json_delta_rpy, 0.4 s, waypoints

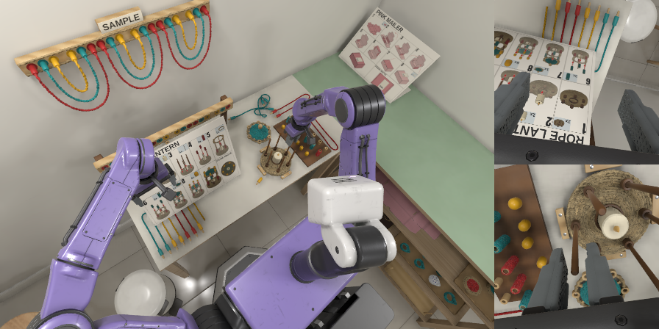R 410 -406 147, 0 0 -100, 6 100 0, 23. L 452 165 366, 0 0 -100, 0 100 0, 94. Base. Camera 121 182 1096, 30 -34 -89, -62 -78 9

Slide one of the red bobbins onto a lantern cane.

{"right": {"position": {"x": 20.9, "y": -66.5, "z": 21.8}, "rotation": {"roll": 0.3, "pitch": -0.1, "yaw": 0.4}, "grip": 0.27}, "left": {"position": {"x": -0.2, "y": -0.2, "z": 0.3}, "rotation": {"roll": 0.0, "pitch": -0.1, "yaw": 0.0}}}
